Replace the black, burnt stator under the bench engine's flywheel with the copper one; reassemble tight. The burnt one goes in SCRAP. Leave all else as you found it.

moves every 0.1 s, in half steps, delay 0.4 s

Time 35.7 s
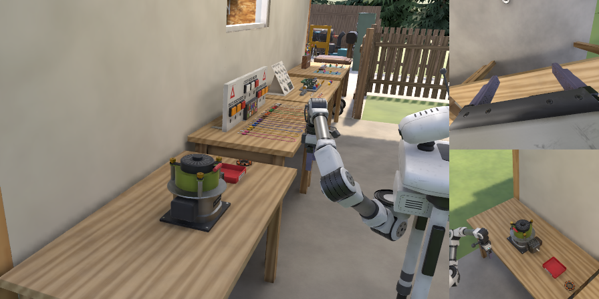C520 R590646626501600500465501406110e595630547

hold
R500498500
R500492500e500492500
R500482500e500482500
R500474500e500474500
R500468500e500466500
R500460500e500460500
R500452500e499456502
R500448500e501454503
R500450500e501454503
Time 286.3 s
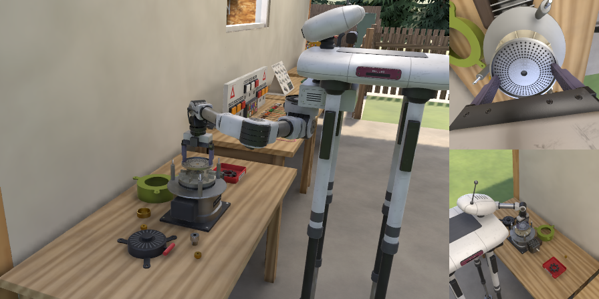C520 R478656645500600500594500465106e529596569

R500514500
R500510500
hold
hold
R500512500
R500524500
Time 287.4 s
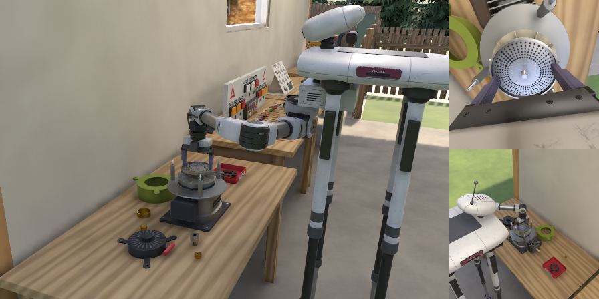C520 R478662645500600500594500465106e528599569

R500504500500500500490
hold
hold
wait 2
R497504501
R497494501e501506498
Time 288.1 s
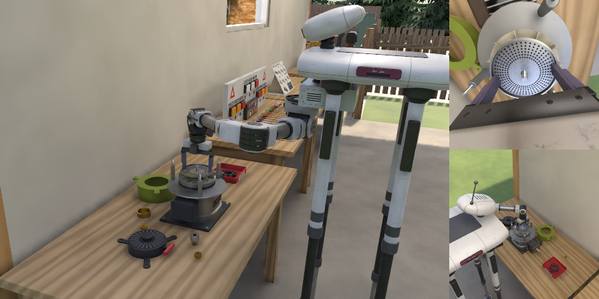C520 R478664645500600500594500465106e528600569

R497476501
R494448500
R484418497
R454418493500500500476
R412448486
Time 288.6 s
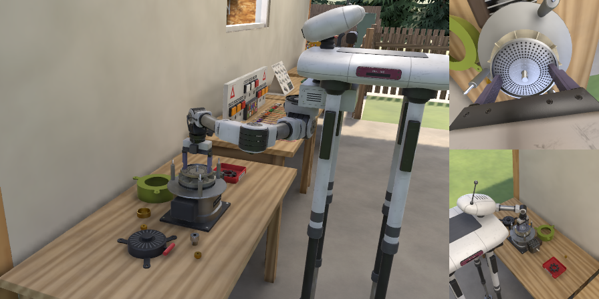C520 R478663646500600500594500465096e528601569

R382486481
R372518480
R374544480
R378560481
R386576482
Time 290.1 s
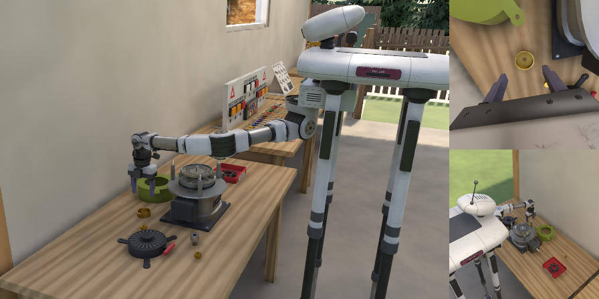C520 R424692637500600500594500466072e503616595

hold
hold
R500500500
hold
hold
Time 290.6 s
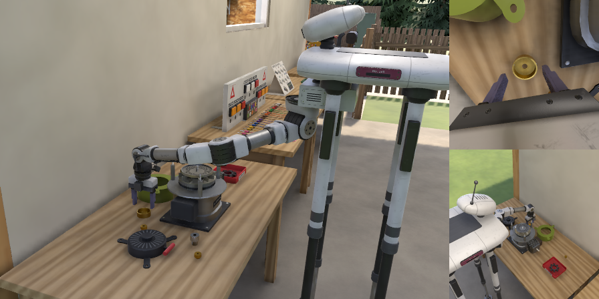C520 R424703637500600500594500465072e503623597

hold
hold
R501510498
R501522498
R500532500
R500534500
R500530500
R500520500
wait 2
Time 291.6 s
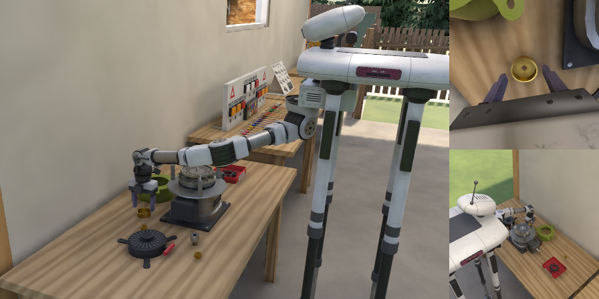C520 R424707637500600500594500465072e503625597

R500500500500500500472
hold
hold
hold
hold
hold
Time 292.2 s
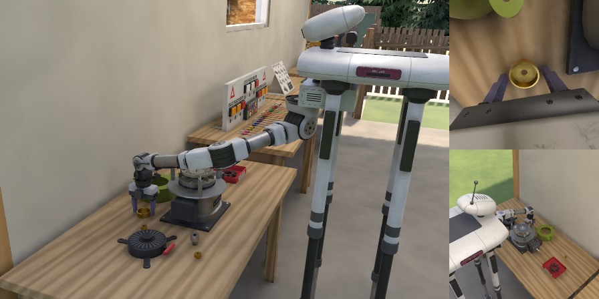C520 R424712637500600500594500465072e503627599

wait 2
R500482500
R500460500
R500426500
R502400501
R502384501e501450484
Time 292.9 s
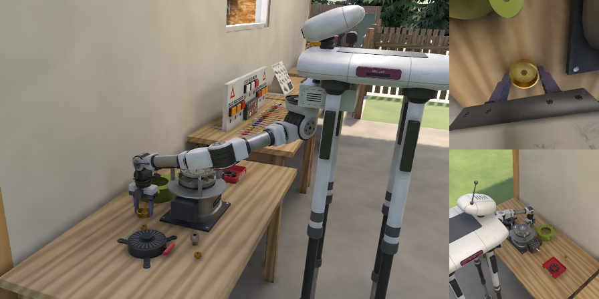C520 R424712637500600500594500465056e503627599

R504380499
R510376501
R520372502
R540376507499502497500
R560386511
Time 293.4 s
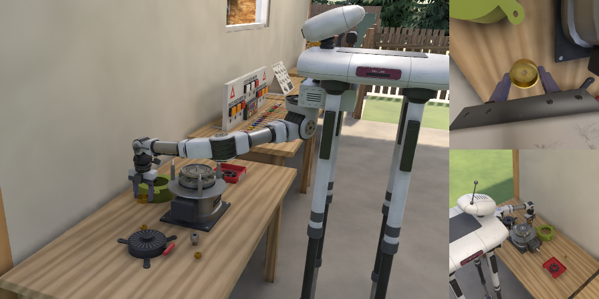C520 R424692637499600500594501466056e504617594

R582402514
R600420516
R617446517
R626468520
R630492521
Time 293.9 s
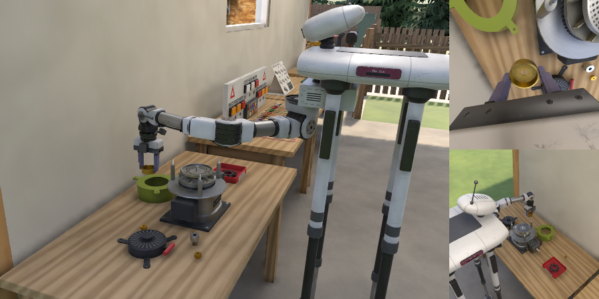C520 R431659638500600500594500465056e508601588

R626514520
R604534517
R574542511
R540538507
R516524503
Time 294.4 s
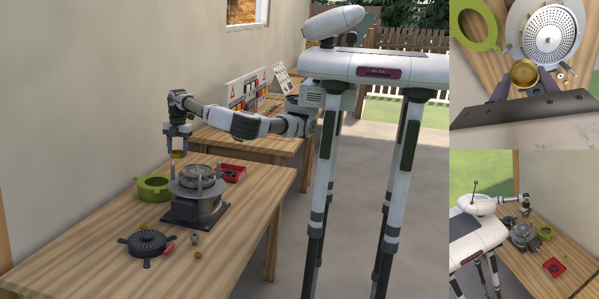C520 R461646643499600500594501465056e522592574

R504510501
hold
hold
hold
R497508501
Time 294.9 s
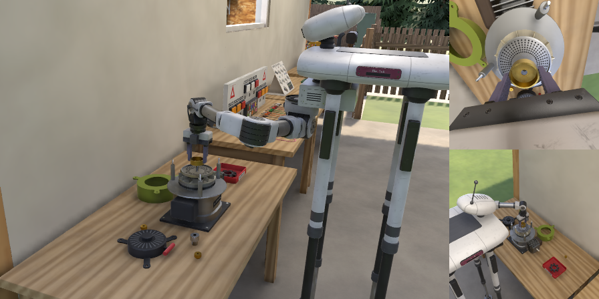C520 R478654645500600500594500465056e529596569

R497516501
R500518500
R500514500
R500508500
hold
hold
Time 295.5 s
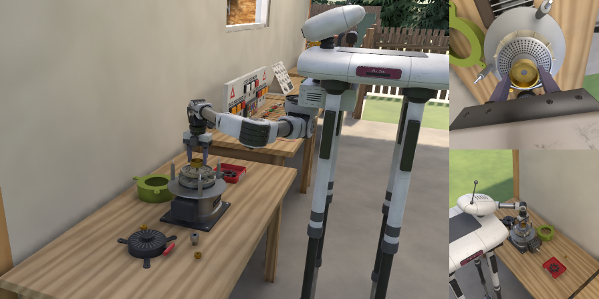C520 R478656645500600500594500465056e528597569

hold
R500510500
R500522500
R500526500
R500520500
hold
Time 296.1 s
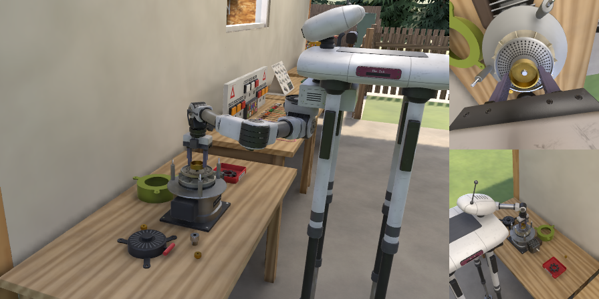C520 R478658645500600500594500465056e528598569

R500506500
hold
R500506500498500499500
R500506500498500499512
hold
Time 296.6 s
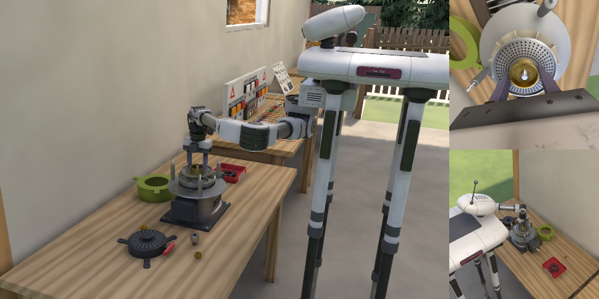C520 R478662645500600501594501465056e528600569

hold
hold
R500498500
R500480500
R501462496
R501440477500502500500
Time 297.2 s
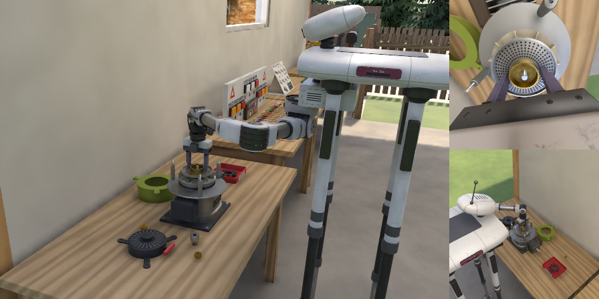C520 R478663645500600500594500465068e528600569

R503426453500506500479
R504436417500510500500
R505458388498512499500
R505484369498514499500
R505508367500516500500
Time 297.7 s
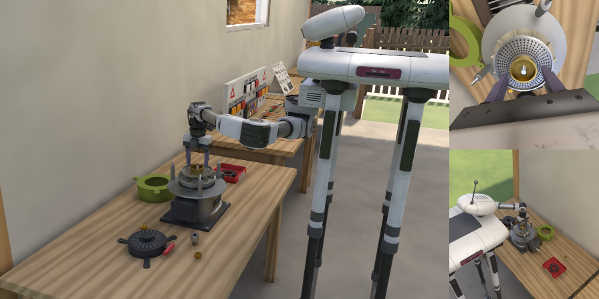C520 R478656644500600500593500464068e530596568

R505536373500516500500
R505558382498514499500
R504582398498512499500
R502600415500510500500
R501616433500506500500
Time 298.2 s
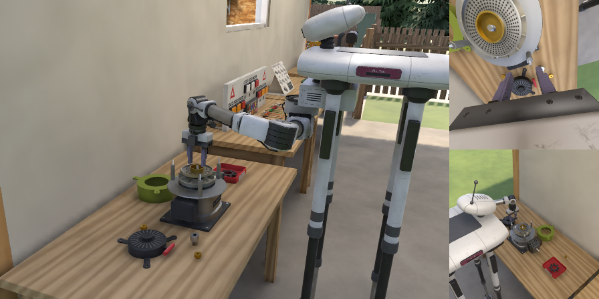C520 R479647615500600500589500454047e550595558

R501624450498504499500e522568497
R500622466498504499500
R500612481
R499582491
R499550496499500502500
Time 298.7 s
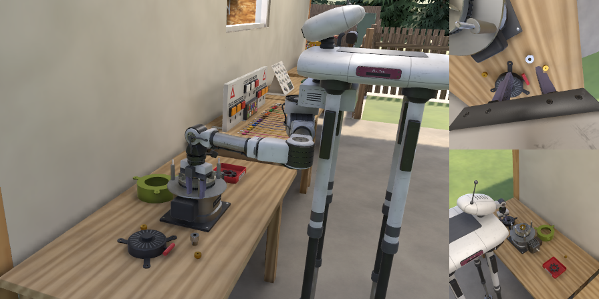C520 R480670590500600501583500445047e564609553

R501524498
R500514500
R500510500
R500508500
R500508500
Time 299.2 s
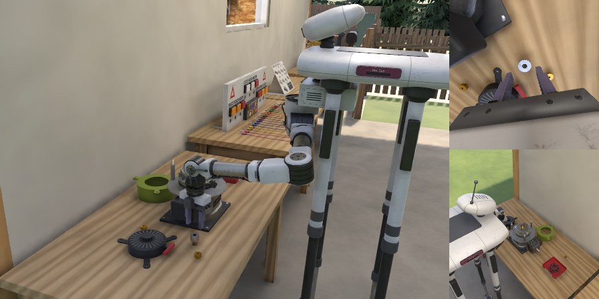C520 R480695585500600500582500443047e565621554

R500508500
hold
R498502499
hold
R500500500
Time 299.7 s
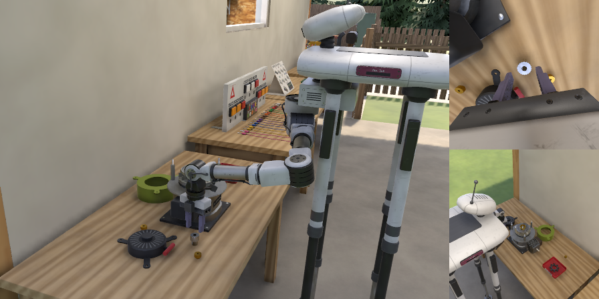C520 R480698584500600500582500443047e565622554

hold
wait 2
R500512500e500514500
R502526501
R502536501
R501538498
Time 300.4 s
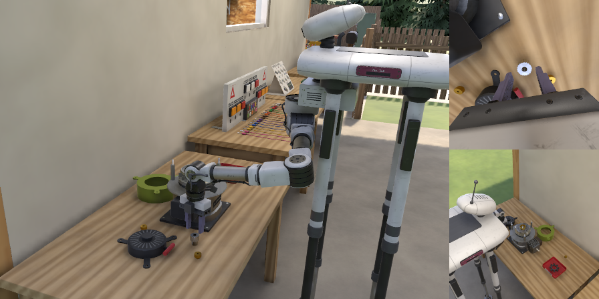C520 R480698584500600500582500443047e565623554

R500534500
R498522499
R500510500
R500504500
hold
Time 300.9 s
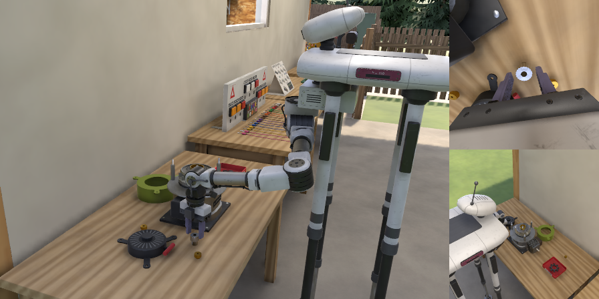C520 R480705584500600500582500443047e565627555

R500500500500500500471
hold
hold
hold
hold
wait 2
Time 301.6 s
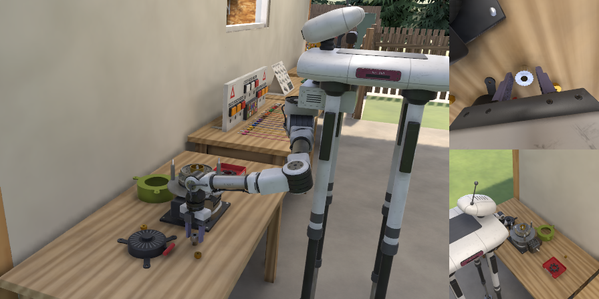C520 R480708584500600500582500443047e564628555

hold
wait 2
R500484500
R500460500
R501426503500498500500
R501396504500492500500e507454492
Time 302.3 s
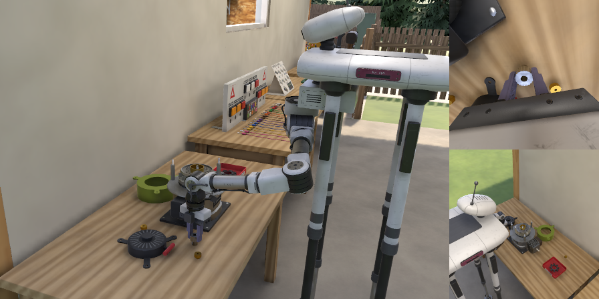C520 R480708584500600500582500443031e564628555

R501378511500482500500e504450493
R500372519500470500500
R500372527501454498500
R499376535503438499500
R497384547502418501500
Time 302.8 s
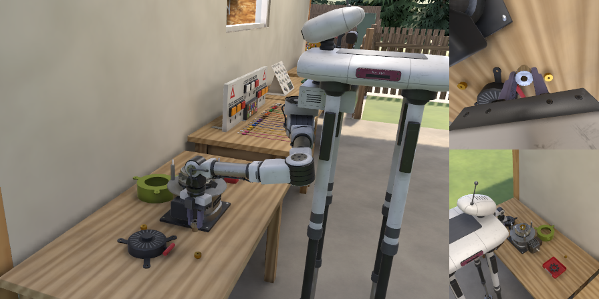C520 R480690585500600500585500447031e566621554

R497394554500402500500
R497412560500392500500
R499428561502388501500
R499444563502386501500
R497456560502386501500
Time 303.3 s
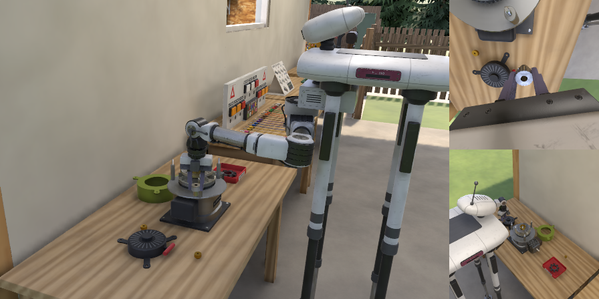C520 R480658594500600500600500500031e563605554

R497466562500386500500
R497474562500386500500e470454522
R497482562501386503500
R497490560501386503500
R498496558502388501500
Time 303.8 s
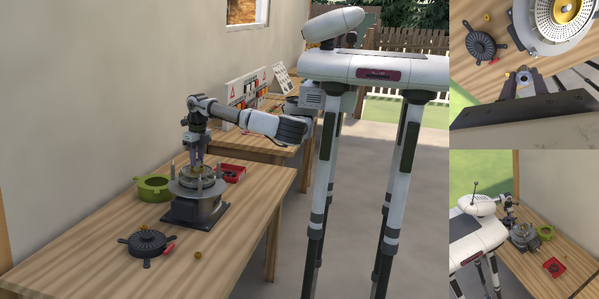C520 R479641610500600500552500585031e555590558

R497500560502390501500e469470526
R498508558500390500500e462490521
R498514558500390500500e458500520
R498522558502390501500e458508518
R498532558502392501500e458498524
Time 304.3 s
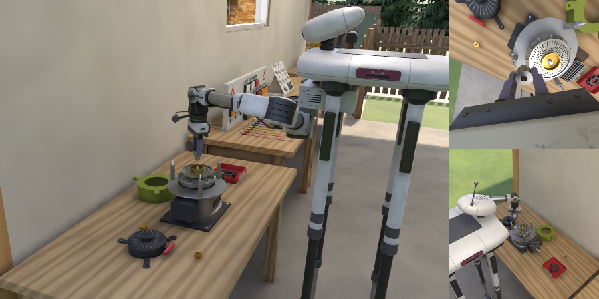C520 R479638626500600500454500589031e548577565

R497540547502408501500e460510521
R497544535500432500500e466528508
R500538519500460500500e476530503
R499522508500484500500
R499508502
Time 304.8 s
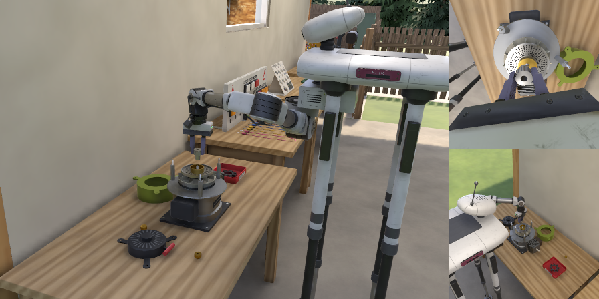C520 R478644641500600500401500511031e537576570

hold
hold
R501506498500498500500
R501512498
R500516500
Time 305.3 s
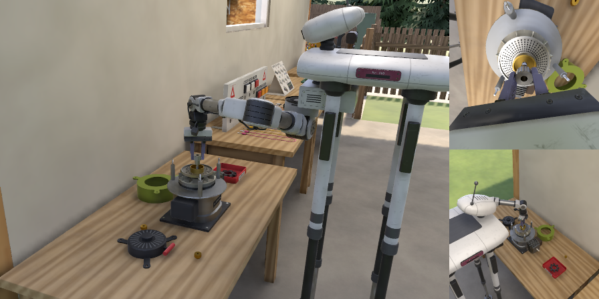C520 R478651645500600500401500486031e531580572

R498514499
hold
hold
hold
R500504500
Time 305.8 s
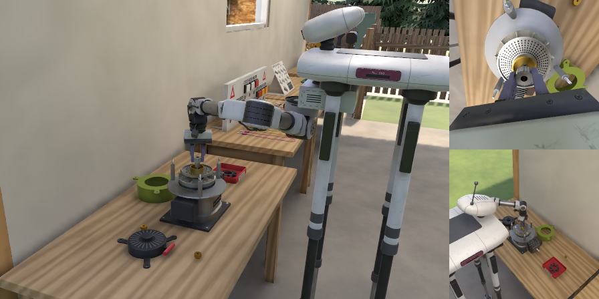C520 R478654645500600500401500486031e531581572

R500510500
R500512500
R500512500500506500500
R500506500499532502500
R498504499499564502500
R498504499499592502500
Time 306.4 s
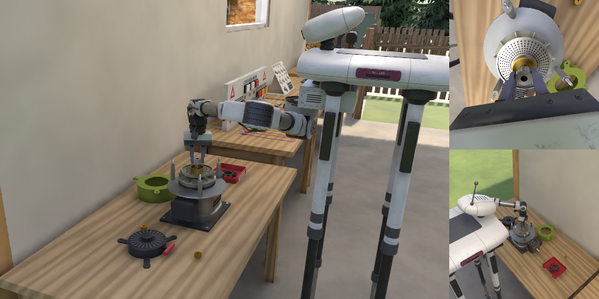C520 R478655645500600500401500486031e531582572

R498504499499608502500
R499504502500614500500
R499504502500616500500
R499504502499616502500e496532494
R499504502499616502500
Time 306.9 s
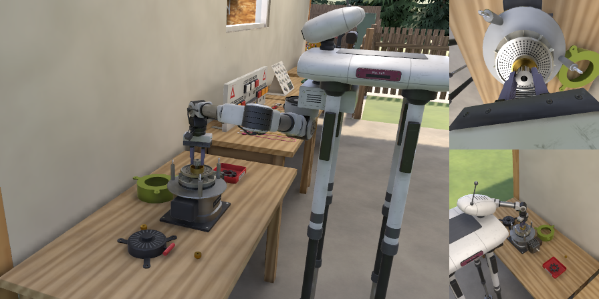C520 R478656645500600500403500526031e530585571

R500504500500616500500
R500504500500616500500
R500504500499616502500
R500504500497616501500
R502504501497616501500
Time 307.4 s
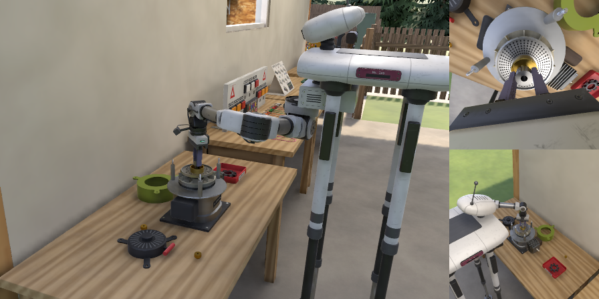C520 R478656645500600500473500596031e529592569

R502504501497616501500
R502504501497616501500
R503504499497616501500e499524497
R501504498497616501500
R501504498497616501500
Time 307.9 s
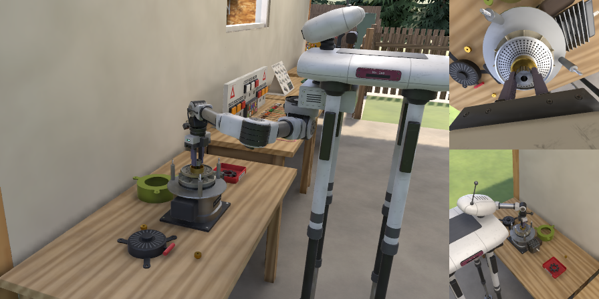C520 R478657645500600500569499572031e529597569

R501504498497616501500
R501504498497616501500
R501504498497616501500
R501504498497616501500
R501504498499616502500
